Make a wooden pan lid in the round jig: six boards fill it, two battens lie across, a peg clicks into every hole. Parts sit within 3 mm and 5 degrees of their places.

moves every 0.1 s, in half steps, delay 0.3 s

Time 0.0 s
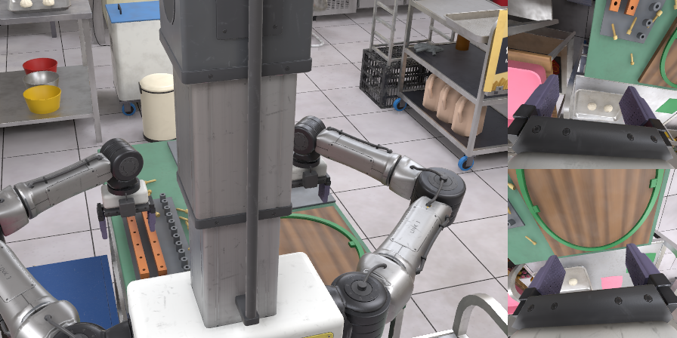C531 R533729597500600500596500529094e599695551 L432726559500600500596500529094e371691506

hold
R500496500 L500498500
R500488500e500488500 L500488500e500488500
R500478500e500476500 L500476500e500476500
R500468500e500466500 L500466500e500466500
R500458500e500462500 L500460500e500462500
R500448500e498456500 L500450500e500454500
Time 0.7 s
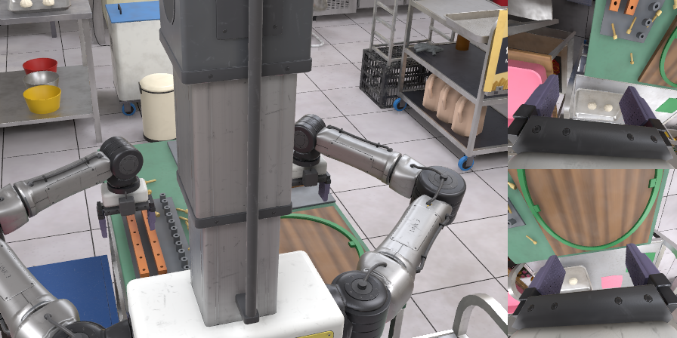C531 R533727597500600500596500529094e599694551 L432724559500600500596500529094e371691506

R500450500e500454500 L500450500e500454500
R500454500e500454500 L500454500e500454500
R500454500e500454500 L500454500e500454500
R500456500e500456500 L500454500e500454500
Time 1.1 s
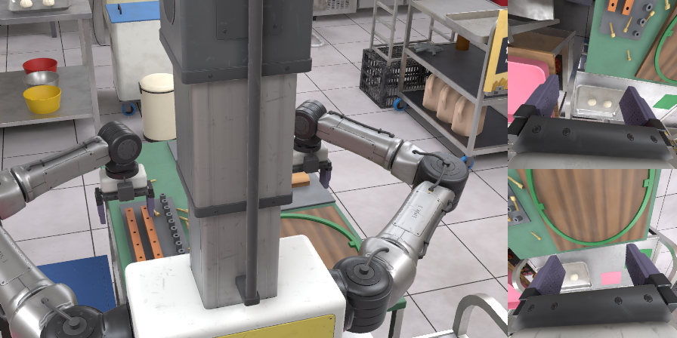C531 R533718597500600500596500529094e599686551 L432714559500600500596500529094e372682506

R500458500e500456500 L500456500e500456500
R500458500e500456500 L500458500e500458500
R500456500e500458500 L500458500e500458500
R500456500e500458500 L500456500e500456500
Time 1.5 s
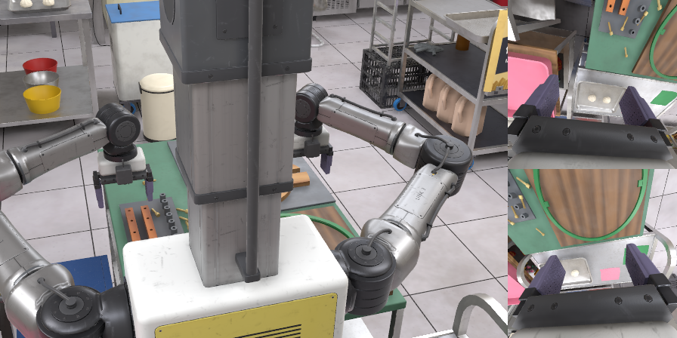C531 R533708597500600500596500529094e599676551 L432704559500600500596500529094e372672506

R500458500e500456500 L500458500e500456500
R500456500e500456500 L500456500e500456500
R500458500e500458500 L500458500e500458500
R500458500e500458500 L500458500e500458500
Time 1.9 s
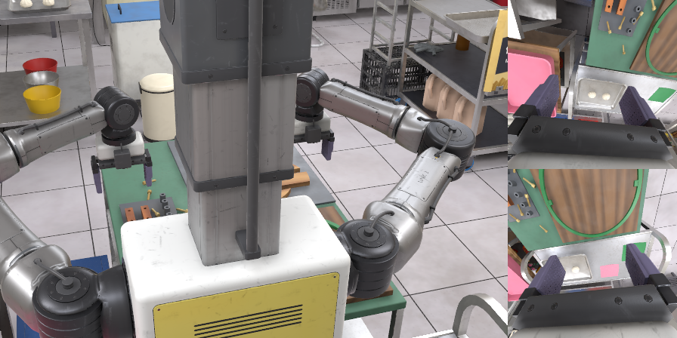C531 R533698597500600500596500529094e599667551 L432695559500600500596500529094e372662506

R500460500e500458500 L500460500e500458500
R500458500e500458500 L500458500e500458500
R500460500e500458500 L500458500e500460500
R500464500e500460500 L500464500e500462500
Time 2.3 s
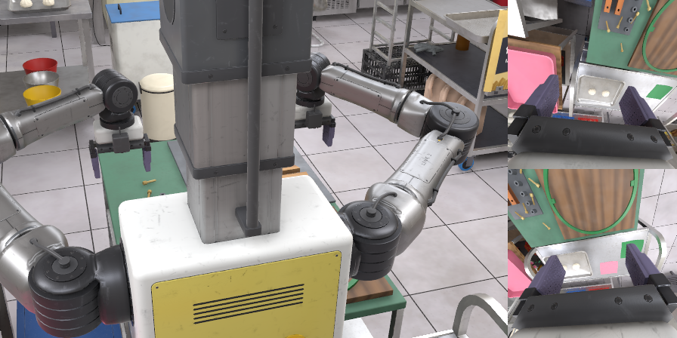C531 R533689597500600500596500529094e599657551 L432685559500600500596500529094e372653506

R500474500e502466500 L500476500e498468500
R500484500e502480500 L500486500e498478498
Le500492500
hold
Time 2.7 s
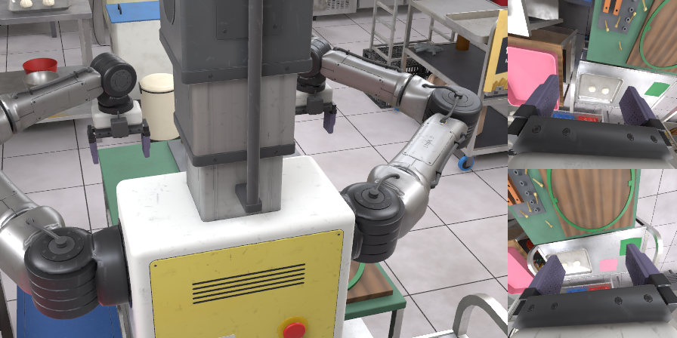C531 R533681597500600500596500529094e599648551 L432677559500600500596500529094e372644506

hold
hold
hold
B500500499
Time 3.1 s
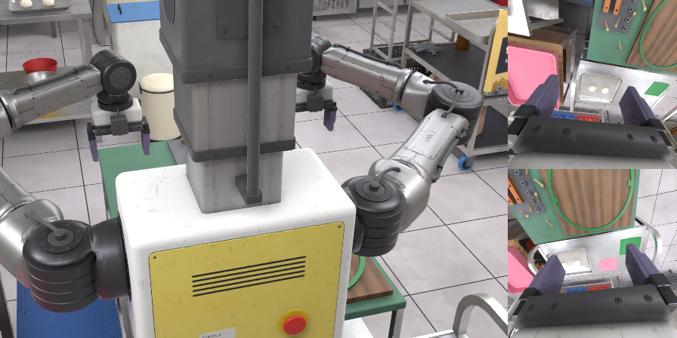C531 R533680597500600500596500529094e599646551 L432676559500600500596500529094e371642506

B502500495
B505500490
B508500484
B511500478
B515501473
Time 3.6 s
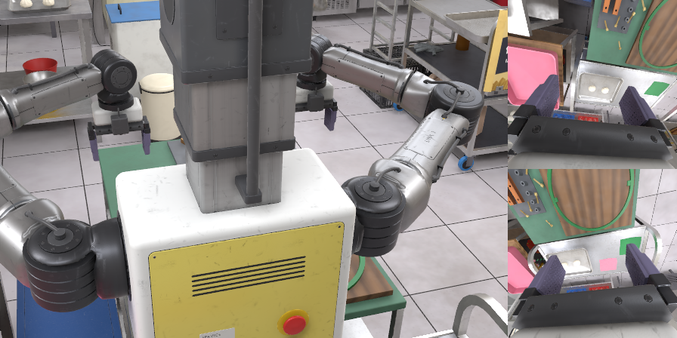C531 R533680597500600500596500529094e600646551 L433676560500600500596500529094e372642507

B518501468
B521501462
B524502457
B528504452
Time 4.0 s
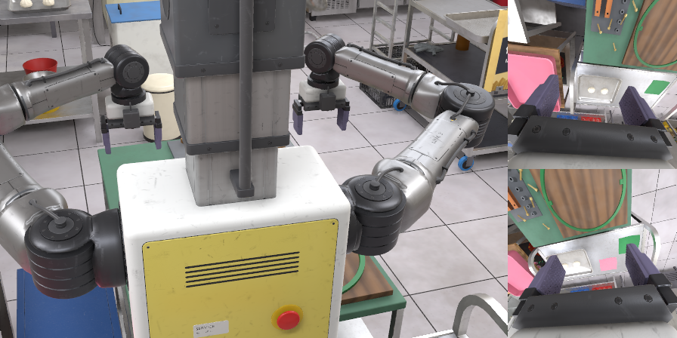C531 R541680599500600500597500522094e605646548 L439676568500600500597500522094e374642519

R500500502 B532505447
B536507443
B540510439
B544513435
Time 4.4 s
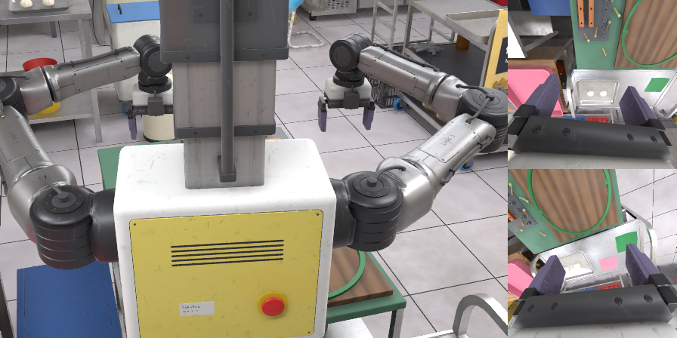C531 R557680601500600500600500510094e613646543 L451676584500600500600500510094e381642544

B547516431
B550519428
B552524425
B554529422
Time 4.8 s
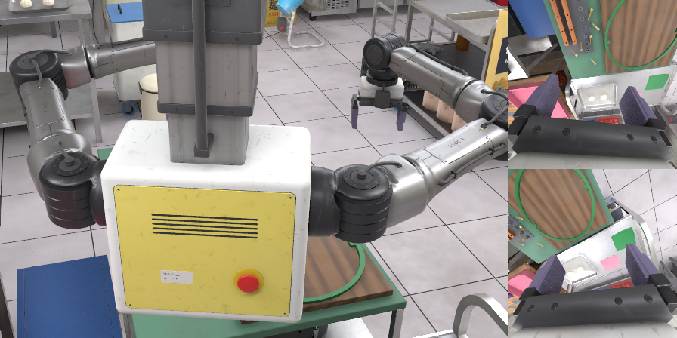C531 R576680604500600500600500491094e621646536 L469676606500600500600500492094e393642579

B555534420
B555539419
B556543416
B554548415
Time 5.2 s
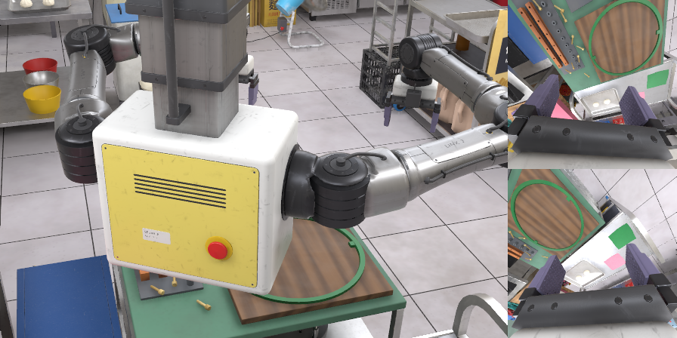C531 R595680604500600500595500469094e624646528 L491676630500600500595500469094e411642621

B551553414
B548556414
B545559413
B541561414
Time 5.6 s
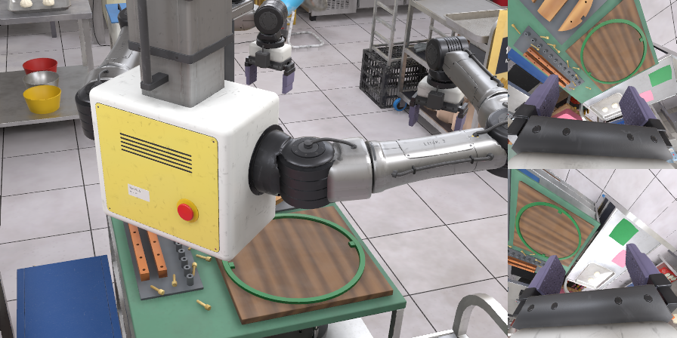C531 R608680600500600500584500446094e617646520 L514676652500600500585500447094e434642663

B536563415
B530563416
B525563418
B521562419
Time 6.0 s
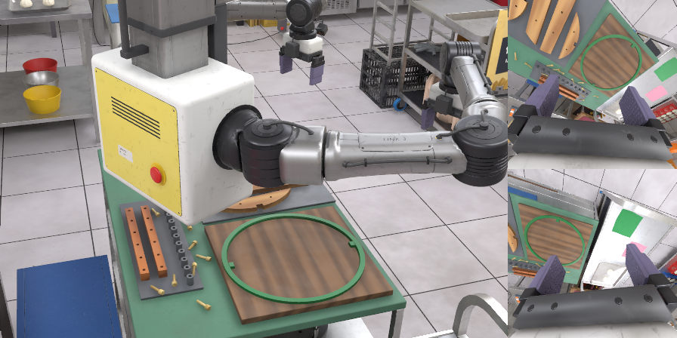C531 R612680593500600500568500426094e600646513 L535676667500600500568500426094e460642698

B516560421
B511557424
B508554427
B504550430
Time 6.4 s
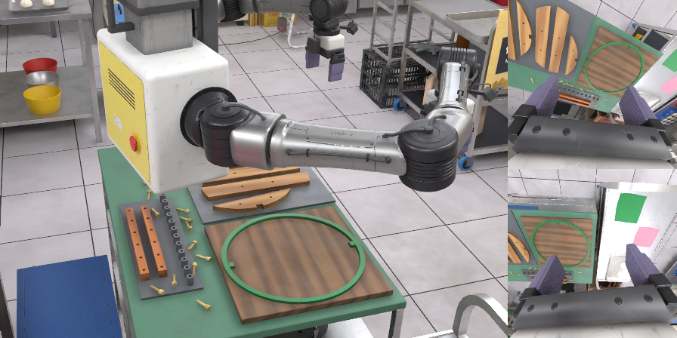C531 R606680582500600500547500412094e575646508 L550676673500600500547500412094e486642722

B501547433
B499542438
B497537442
B496533446
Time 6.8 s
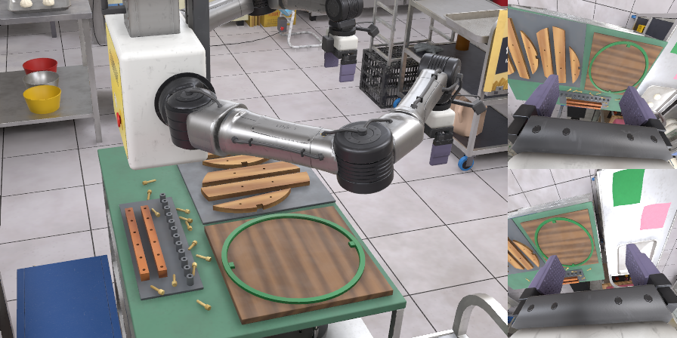C531 R594680571500600500526500404094e546646506 L559676672500600500526500404094e507642734

B495529451
B495525456
B495521461
B495517465
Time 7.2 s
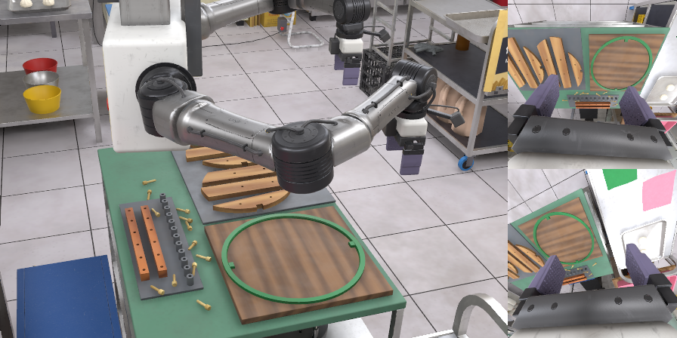C531 R579680561500600500509500400094e521646505 L563676667500600500509500400094e523642737

B495514471
B496512477
B497509482
B498505488
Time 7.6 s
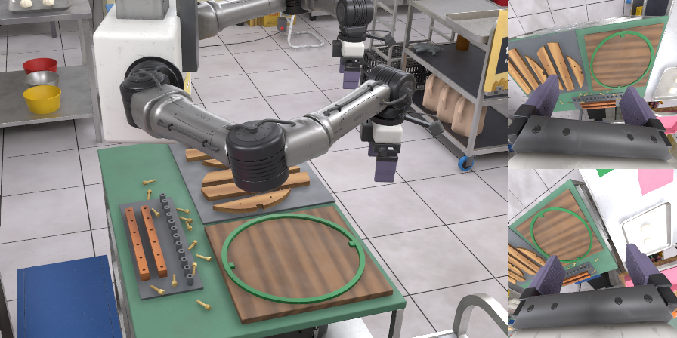C531 R567680554500600500497500400094e502646505 L563676661500600500497500400094e533642736

B499503493
hold
hold
hold
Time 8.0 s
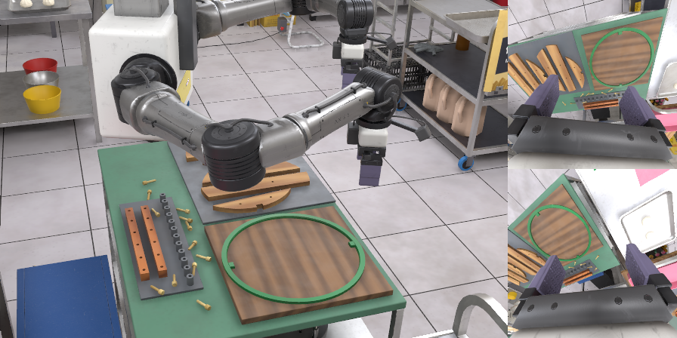C531 R560680551500600500491500400094e493646506 L563676658500600500491500400094e537642734

hold
hold
L492512510500498500500
L480528524500496500476
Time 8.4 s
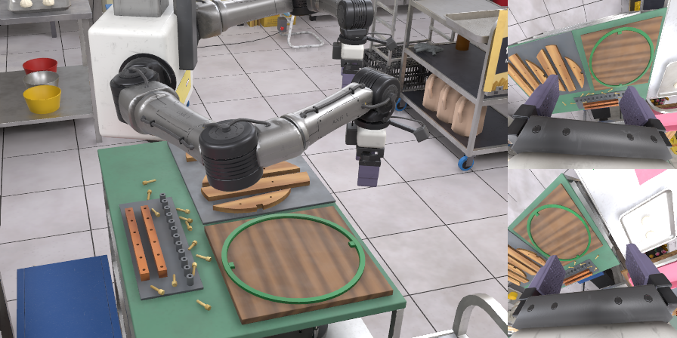C531 R560680550500600500491500400094e492646506 L563676657500600500491500400094e537642734

L463550543500494500500
L449568560500492500500
L441580569500490500500
L438584574500490502500
